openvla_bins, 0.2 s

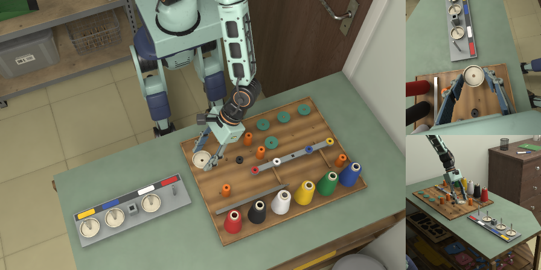R 3 64 1247, -38 62 68, -48 -77 43, 57. Base. Camera 1221, -2 -48 -87

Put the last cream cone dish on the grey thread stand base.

103 143 106 128 128 128 97 128 128 128
